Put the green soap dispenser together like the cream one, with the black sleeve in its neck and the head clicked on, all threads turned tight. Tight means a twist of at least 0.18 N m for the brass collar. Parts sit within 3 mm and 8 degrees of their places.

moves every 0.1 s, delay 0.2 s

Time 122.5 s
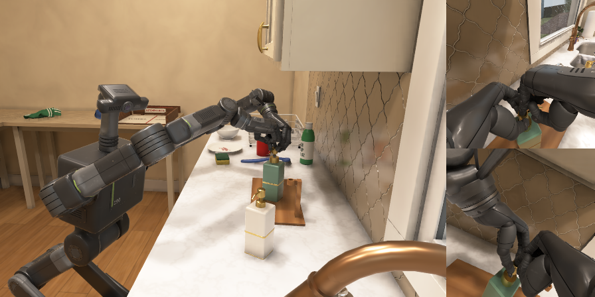C517 R547583531541589521591461486000t521544581i517550625m506543574r490541566l478539560e452564465 L548587532477587457418506556014t515468624i525439625m506439625r490457556l478458551e488580615

R500499499 Lt503480493i497512496
R500489498
R498482493i500499500
R494479486i500501500
R490485472
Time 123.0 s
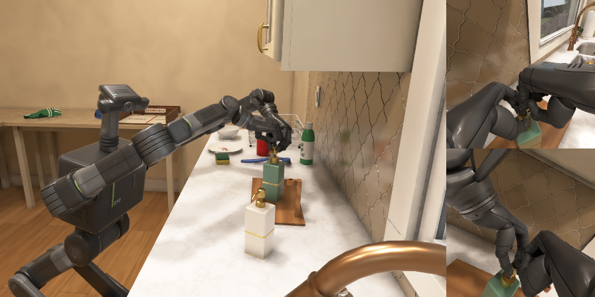C517 R547580530540590520592462486000t521544581i518546624m506543574r490541566l478539560e452564466 L548587532476587456418506557014t515468624i524439625m506439625r490457556l478458551e488580615

R487491462i500501500
R488495463
R490496472
R494498486
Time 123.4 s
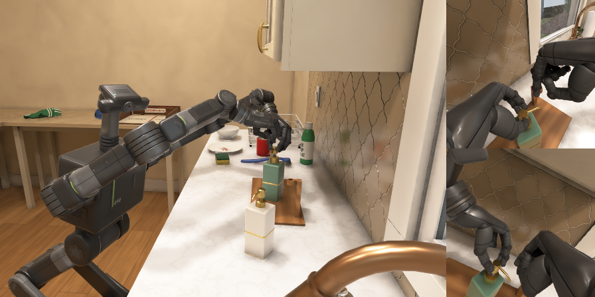C517 R543576517540589520591462486000t521544581i517547624m506543574r490541566l478539560e448561454 L548586532477587457418506556014t515468624i524439625m506439625r490457556l478458551e488580615

hold
hold
hold
R498499498
